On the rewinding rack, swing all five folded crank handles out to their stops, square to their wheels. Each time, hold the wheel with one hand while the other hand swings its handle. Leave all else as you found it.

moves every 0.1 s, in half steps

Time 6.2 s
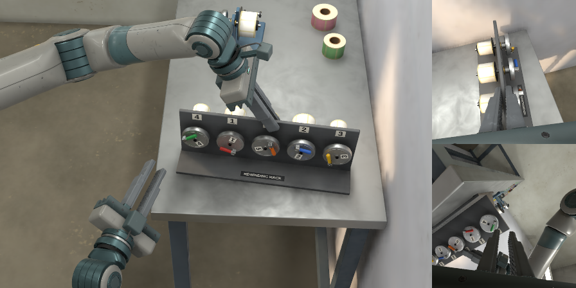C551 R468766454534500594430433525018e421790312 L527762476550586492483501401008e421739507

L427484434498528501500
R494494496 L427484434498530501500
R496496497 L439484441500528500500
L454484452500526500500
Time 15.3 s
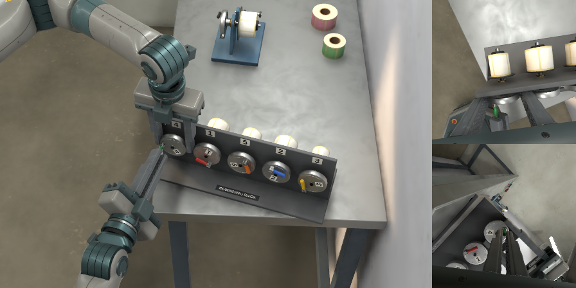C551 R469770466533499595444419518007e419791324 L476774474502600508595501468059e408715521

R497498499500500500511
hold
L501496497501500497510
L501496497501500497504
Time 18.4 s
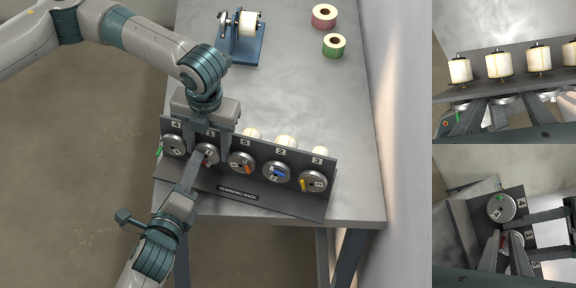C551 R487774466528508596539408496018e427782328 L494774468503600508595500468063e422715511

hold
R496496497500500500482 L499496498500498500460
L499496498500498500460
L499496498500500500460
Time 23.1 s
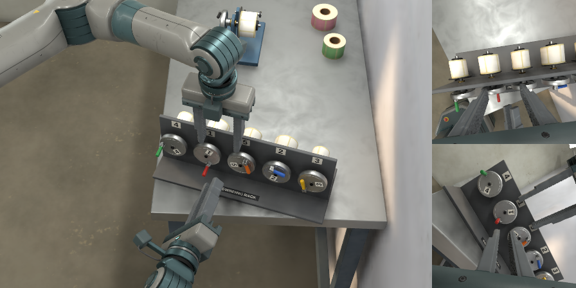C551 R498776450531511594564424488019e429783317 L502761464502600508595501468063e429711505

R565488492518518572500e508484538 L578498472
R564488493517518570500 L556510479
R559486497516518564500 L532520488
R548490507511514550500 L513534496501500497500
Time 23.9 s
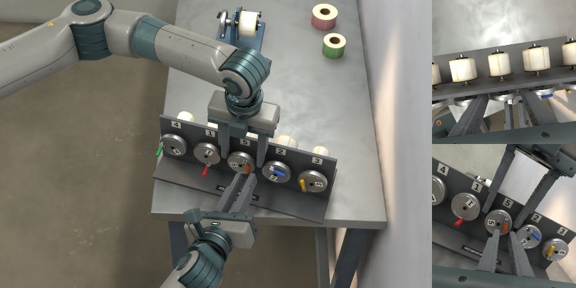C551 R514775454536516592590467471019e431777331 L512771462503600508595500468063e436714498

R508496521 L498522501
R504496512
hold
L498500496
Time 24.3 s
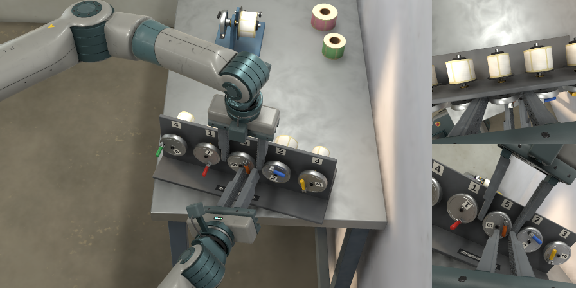C551 R515775457536516592590467470019e432775334 L512773462503600508595500468063e436715498

hold
hold
R496498497500500500482 L497496499500500500460
L497496499500500500460
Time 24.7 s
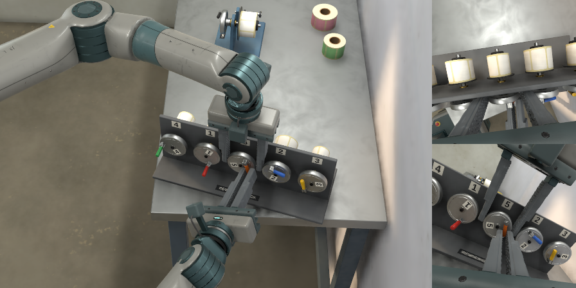C551 R515775457536517592590467471007e432775334 L511773462502600508595500468059e436715498

L497496499500500500460
L499496498500500500490
L499496498499500498490
R497496495 L499496498499500498490
R496496491
R492494484
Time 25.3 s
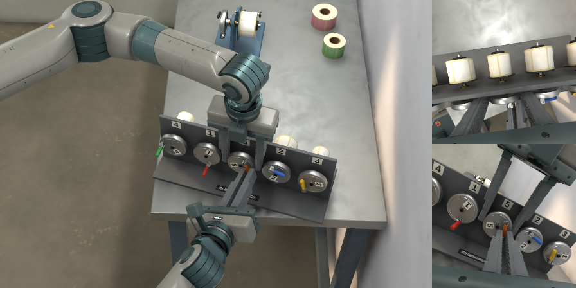C551 R515775457536517592590467471007e432775334 L512773462503600508595500468059e436715498

R488492477
R486486471
R484480472
R484474477
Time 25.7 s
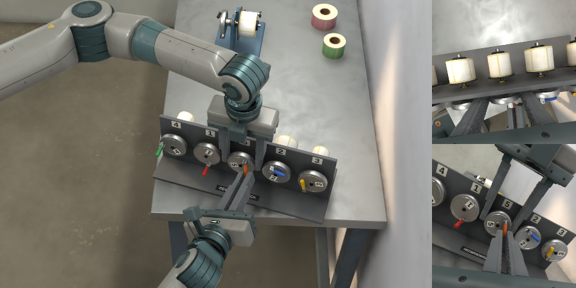C551 R514774453536517592590467471008e431777330 L512773462502600508595500468059e436715498

R484470481502500499500
R485466487
R485464492
R487466497
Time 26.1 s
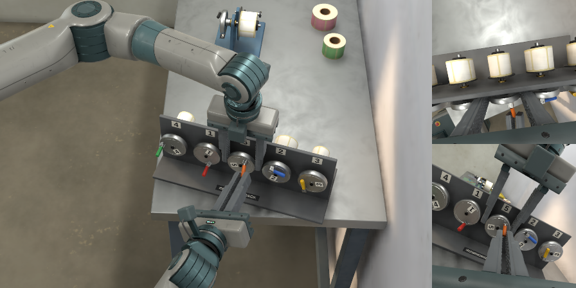C551 R512770451537518591590467471008e431778328 L512773462503600508595500468059e435715498

R491470500
R494478501
hold
hold
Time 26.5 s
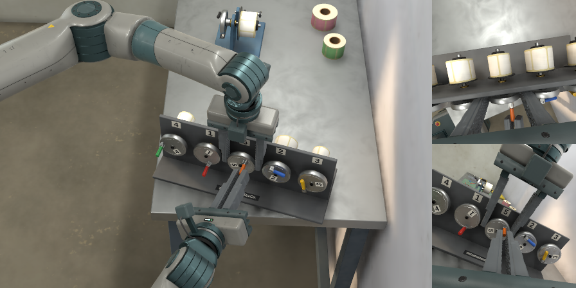C551 R511768451536518591590467471008e431778328 L512773462503600508595500468059e435715498

R496496497500500500500
hold
hold
hold
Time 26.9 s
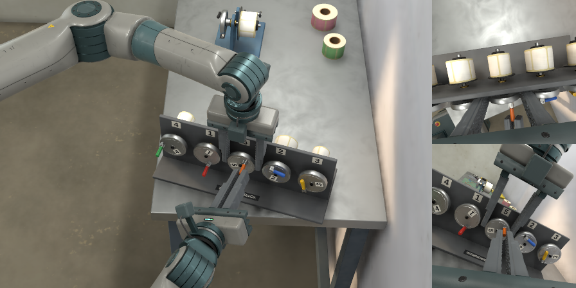C551 R511768451536519591590467471007e431778328 L512773462503600508595500468059e435715498

hold
R496496497500500500500
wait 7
R496496497500500500511
hold
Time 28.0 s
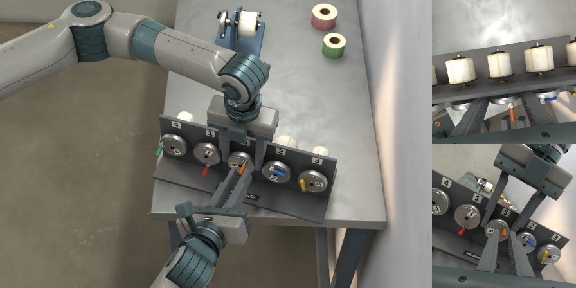C551 R511768451536519591590467471018e431778328 L512773462503600508595500468059e435715498

hold
hold
L499496498500500500510
L499496498500500500505
hold
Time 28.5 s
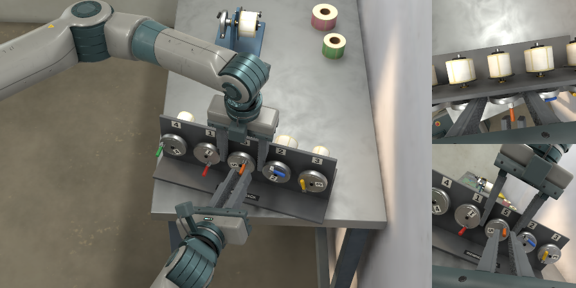C551 R511768451536519591590467471018e431778328 L512773462503600508595500468064e436715498

hold
R496496496502500499500 L498492496
R493490486505500497500 L497476495
R491486473504500494500 L497456495
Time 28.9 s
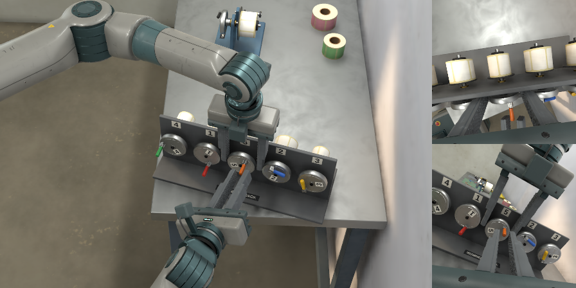C551 R511768451536518591590467471018e431778327 L512772462503600508595500468064e436715498

R497488463499498480500 L502436490
R510492462493498463500 L513428487
R532498471486498445500 L539446479
R549502482481498429500 L564468472
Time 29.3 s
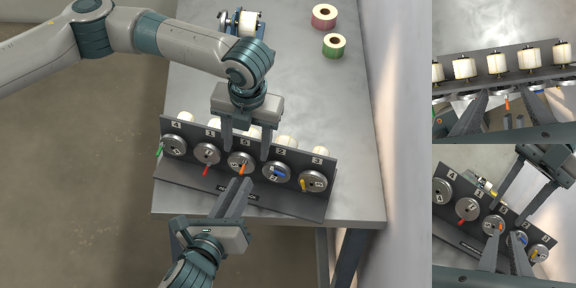C551 R512767445538514591583451473018e431779322 L514762460503600508595500468064e438710495

R561504488476500420500e538456486 L579488470
R564504490473502419500 L579498470
R559502493473502424500 L558508478
R553502494476504429500 L534516488
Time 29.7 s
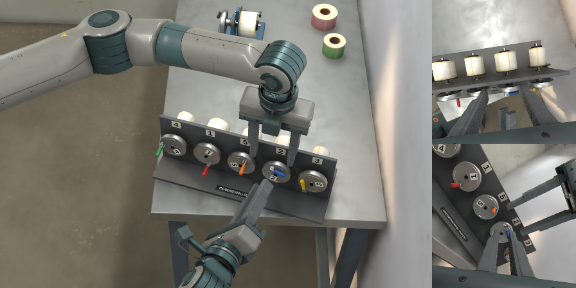C551 R523768444544509590553417482018e437772320 L527762456502600508595501468064e447709482

R546500502480504441500 L514526497
R539502512484504454500 L505536502
R531498522488502470500 L501542502e502518495
R521500530 L501544502
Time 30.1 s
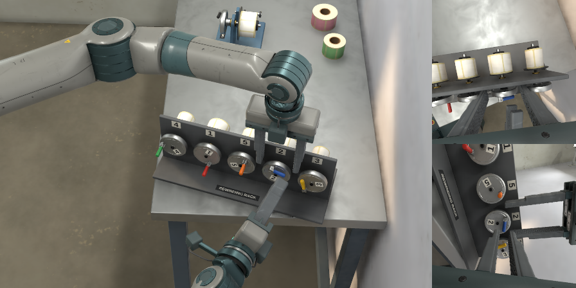C551 R530769446547504588526404491018e437770327 L529767456502600508595500468064e448711481

R514498529 L498536501
R510498524 L498528501
R504496516 L497516499
hold
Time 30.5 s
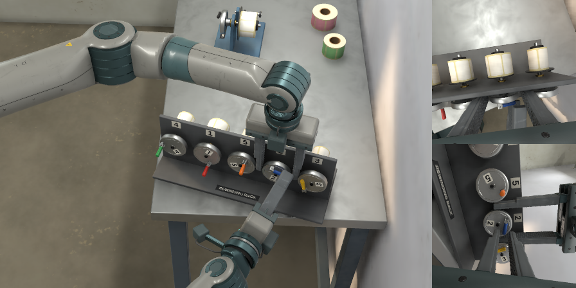C551 R533769450547505588524403492018e437768334 L530773456503600508595500468064e448714481

hold
R498496496
hold
hold
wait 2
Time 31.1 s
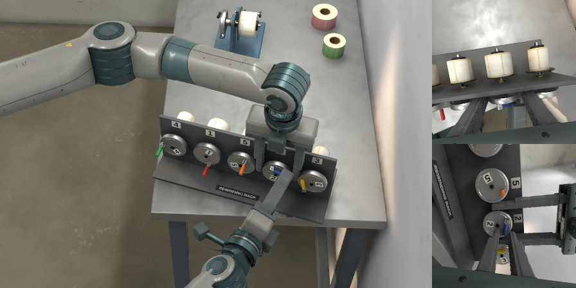C551 R533769451547505588524403492018e437768335 L530774456503600508595500468064e448714481

hold
R496494496
hold
hold
R496496496
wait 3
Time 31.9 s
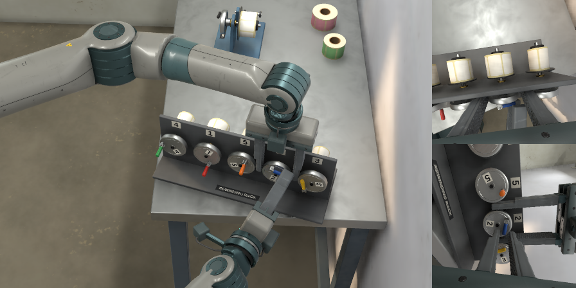C551 R533769450547505588524403492018e437768335 L530774456503600508595500468064e448714481

R496494497500500500482 L497496499500500500460
L497496499500500500460
R496494497 L499496498502500499490
L499496498502500499490
R496494496 L499496498500500500490
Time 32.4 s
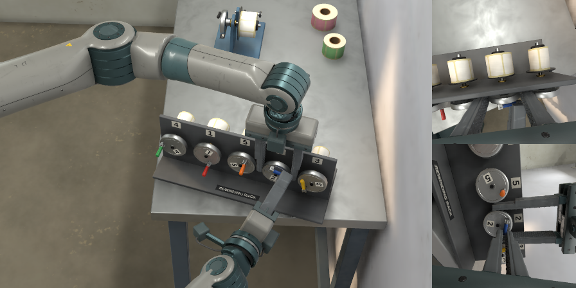C551 R533770450547505588524403493008e437768335 L529774456503600508595500468059e448714481

R494494492
R491492487
R486492480
R480490474
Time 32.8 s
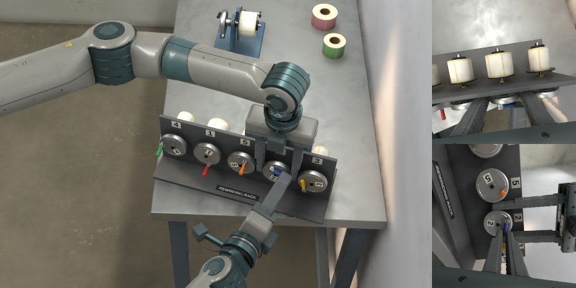C551 R533769449547506588525403493008e437768333 L529774456503600508595500468059e448714481

R474490475
R469488478
R465486484e504506462
R462486490e505504464
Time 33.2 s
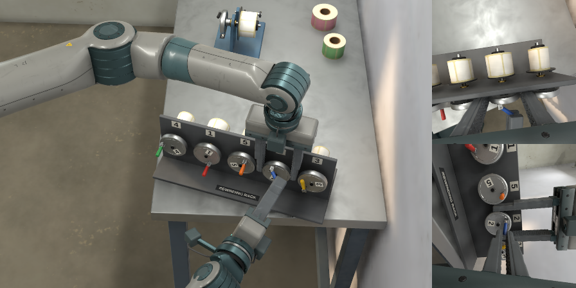C551 R529769446548505588524403492008e438770326 L529774456502600508595500468059e448714481

R460484495e504502471
R462484501e502502481
R466486503e499504489
R471486505e498502496
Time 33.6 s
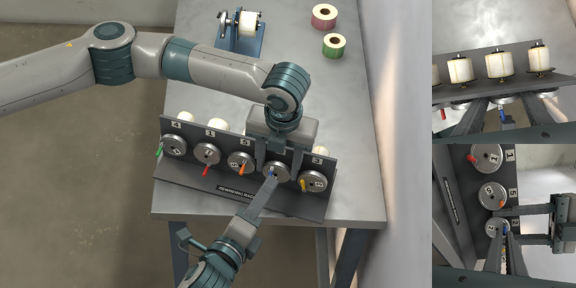C551 R525768446548505588524403493008e438770322 L529774456502600508595501468059e448714481

R478488504502498499500
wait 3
R495494498500500500500
hold
hold
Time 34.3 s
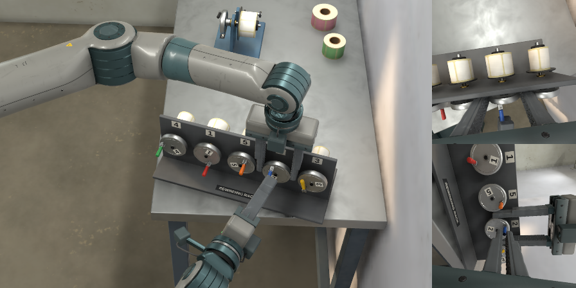C551 R525768446548505588524403493007e438771322 L529774456502600508595501468059e448714481

hold
hold
R495496498
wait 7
R495496498500500500511
hold
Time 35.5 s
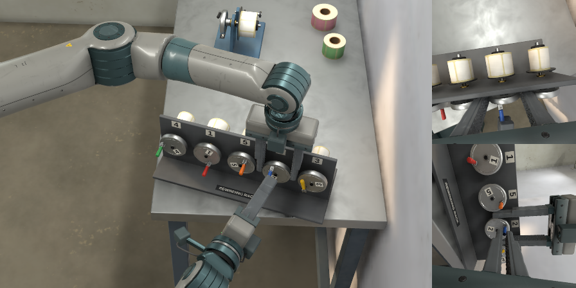C551 R525768446548505588524403493009e438771322 L529774456502600508595501468059e448714481

hold
R496496497
L499496498501500497510
L499496498501500497504
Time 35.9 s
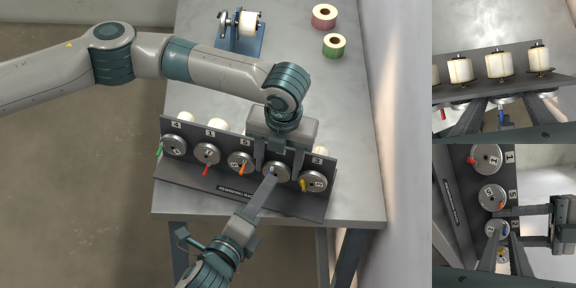C551 R525768446548505588524403493018e438770322 L529774456502600508595500468068e448714481

hold
hold
R493494495 L496494497
R483492488502498499500 L496476497
R478492478504498504500 L497456495
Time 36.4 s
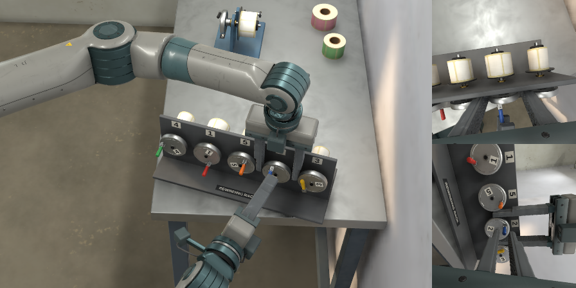C551 R525768446548505588524403493018e438771321 L530773456503600508595500468063e448713481

R484494468507498519500 L502434490
R500496464510500538500 L513428485
R522500471512502561500e512482501 L539444479
R535502485515502575500e523462520 L563466473
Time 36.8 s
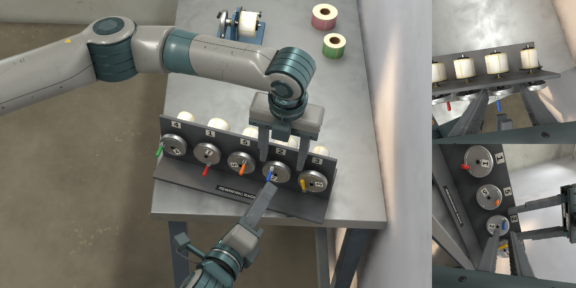C551 R525768441546509588541410488018e437772318 L532763454503600508595499468063e450708477

R541504493515504580500 L572486473
R540506496513506576500 L568494475
R538504497511510572500 L555500480502500499500
R539502498513514576500 L538510486
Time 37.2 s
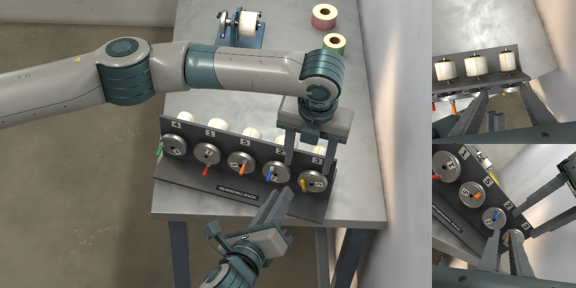C551 R532769440542522588575438480018e441765323 L544761450502600507595500468063e458704458

R540504500511516575500 L521522492
R537504511509514563500 L508534498
R529506519505510542500 L501542502
R520508528503506523500 L496546502
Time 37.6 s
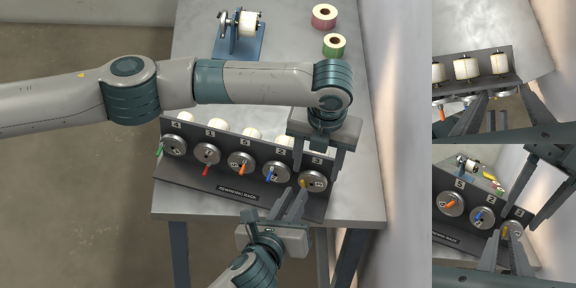C551 R539770442538532587591471471018e445755332 L548766450502600508595500468063e460706449

R514506529 L494542501
R509502527 L493530499
R504500518 L493520499
R500498509
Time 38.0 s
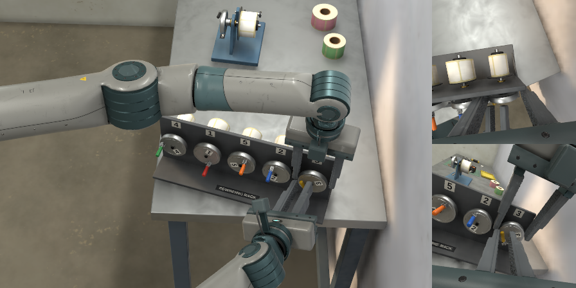C551 R542771446538533587592475470018e445749340 L548773450503600508595500468063e460709450

L495504498
hold
hold
hold
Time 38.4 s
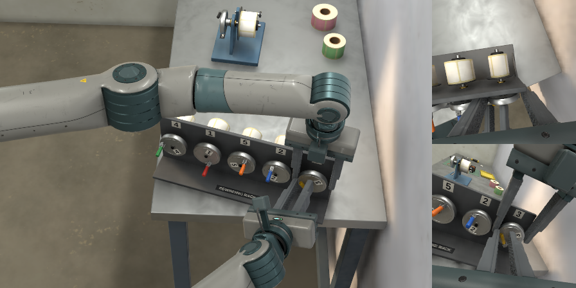C551 R542771447538533586592475469018e445748341 L548773450503600508595500468064e460710449

R495500498496500487500
R495502498493500477482 L495496498500500500460
R495502498493500477500 L495496498500500500460
R501498493 L496496496499500498460
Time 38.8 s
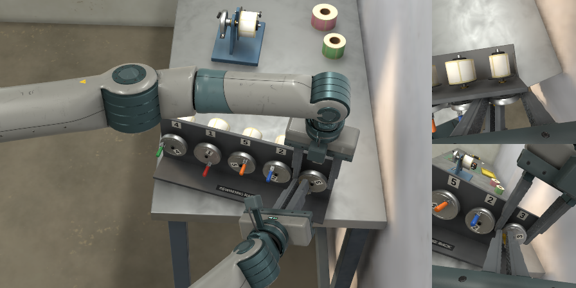C551 R541772447540532586589466471001e444751340 L548774451502600508595500469059e460710448

L494496492500502500490
L494496492499502498490
R496496497 L495496494499502498490
R496498491
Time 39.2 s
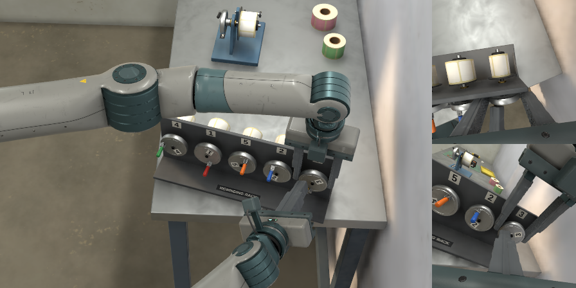C551 R542772447541532585588463471000e444752339 L548774451503600508595500469059e460710449

R494500483
R492504475
R493508472
R495512471
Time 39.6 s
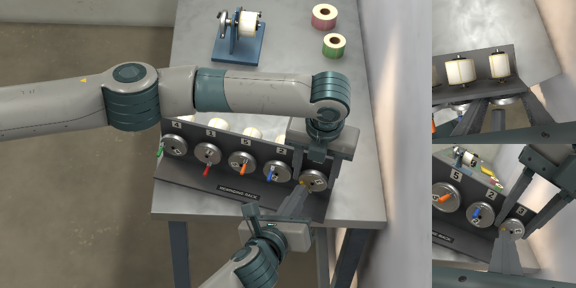C551 R541773444542532585588463471000e444754336 L548774451502600508595500469059e460710450

R496516478
R499520480
R501522484
R503522487
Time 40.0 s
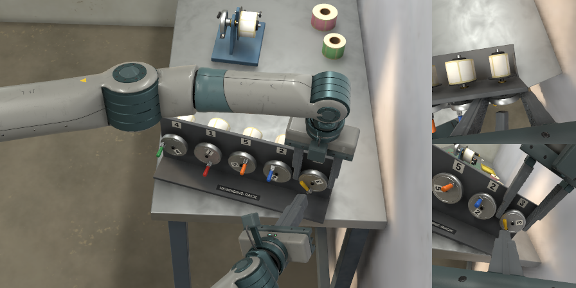C551 R542777441542532585588463471000e443757334 L548774451502600508595500469059e460710450

R503518492
R502512495
R500506496
hold
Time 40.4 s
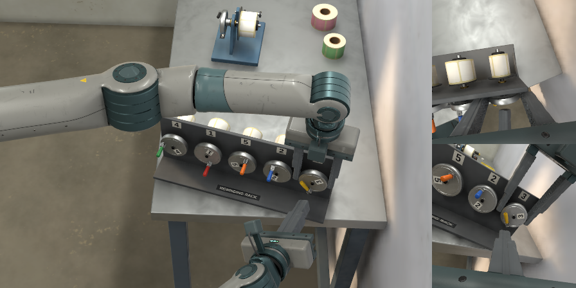C551 R543780440542532585588463471000e443757336 L548774451502600509595500469059e460710450

hold
hold
R496496496500500500518
hold
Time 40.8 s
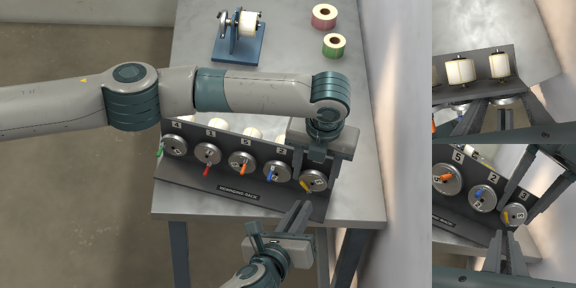C551 R543780440542532585588463471018e443756336 L548774451503600508595500469059e460710450

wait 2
R495496498
R493490499499500494500e504494498
R492482502496500487500e503500492
R488472504492500475500e502508486
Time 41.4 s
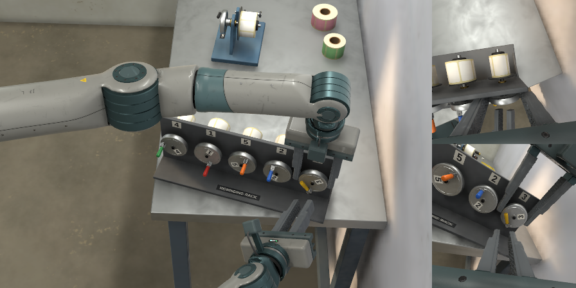C551 R543779440542531585587461471018e443757335 L548774451502600509595500469059e460710450

R487466509491500469500e500510487
R487464513489500465500e498508492
R487466520490498467500
R494476523492498475500
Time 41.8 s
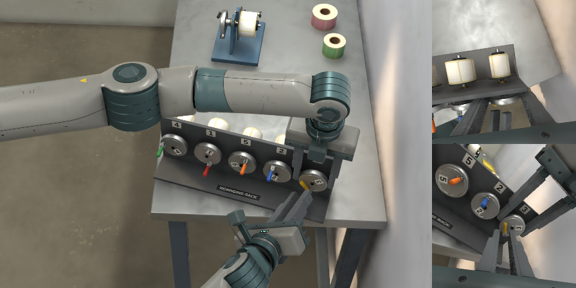C551 R541774443548528583578444474018e443758332 L548774451503600508595500469059e460710450

R501486524
R504494522
R502496517
R500496509
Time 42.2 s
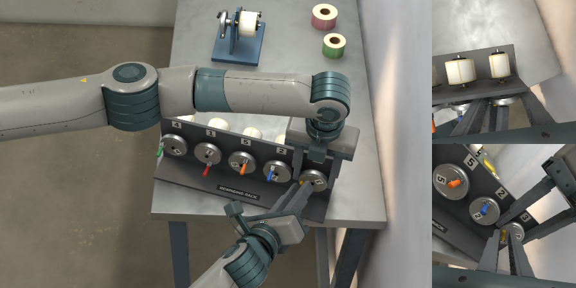C551 R542773447549527583575438476018e443756337 L548774451503600508595500469059e460710450

hold
hold
hold
R496498497
R497500499500500500482
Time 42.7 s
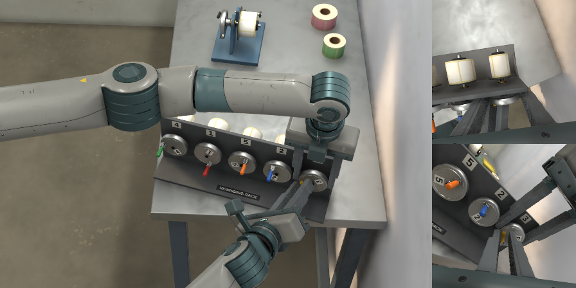C551 R542773448549527583575439476018e442755338 L548774451503600508595500469059e460710450

hold
hold
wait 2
R497496495
R495498489
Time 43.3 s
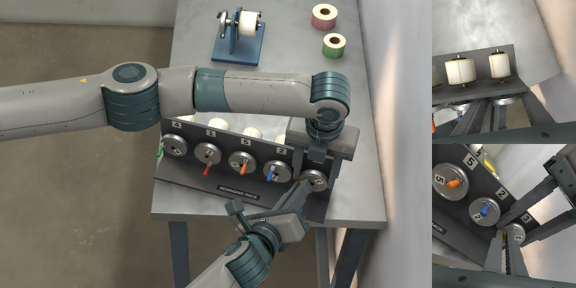C551 R542774448549527583575438476007e442755339 L548774451503600508595500469059e460710449

R495500480
R493502472
R495508467
R499512467
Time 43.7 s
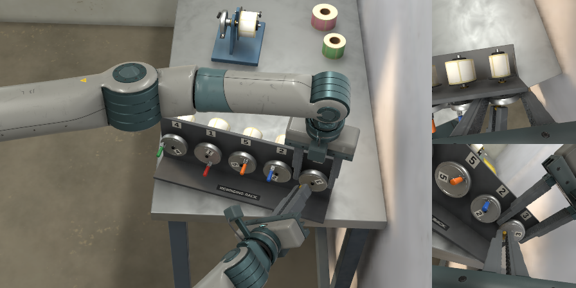C551 R542774445548526584575438476008e442757336 L548774451503600509595500469059e460710449

R505518469
R509522473498502501500
R514526475
R516526483
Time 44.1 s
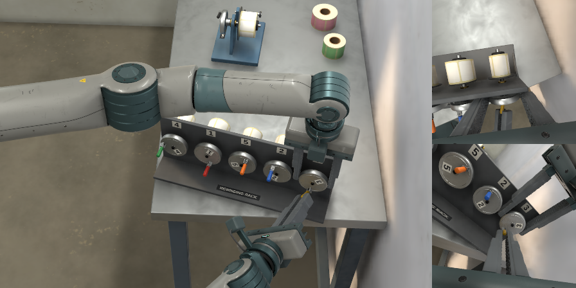C551 R543777441548526584575438476008e442759334 L548774451503600508595500469059e460710449

R514522488
R511516495 L494496492
R507510496
hold
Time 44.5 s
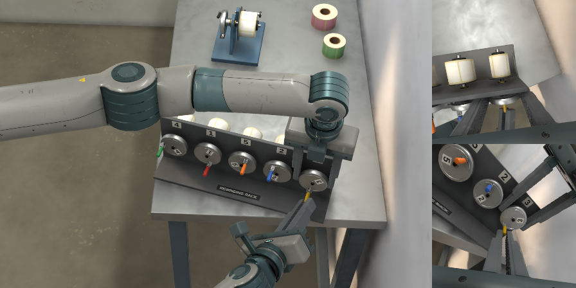C551 R545779440548526584575438476008e442759335 L548774451504600508595499469059e460710450

hold
hold
hold
R496498497500500500500
hold
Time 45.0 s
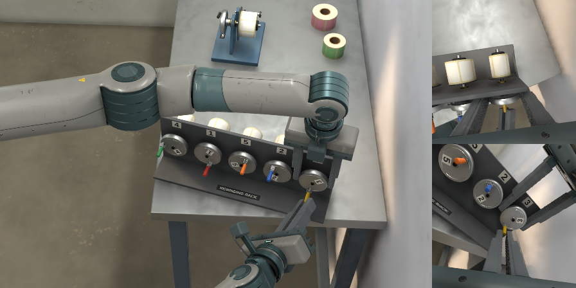C551 R544779440548526584575438476007e442758336 L548774451503600508595499469059e460710450

hold
hold
R496496497500500500500
hold
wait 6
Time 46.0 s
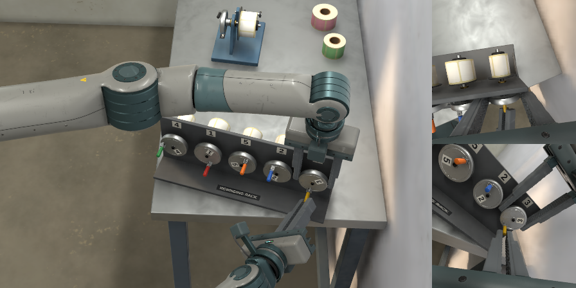C551 R544779440548526584575439476007e442759335 L548774451503600509595500469059e460710450

R496496496500500500511
hold
hold
hold
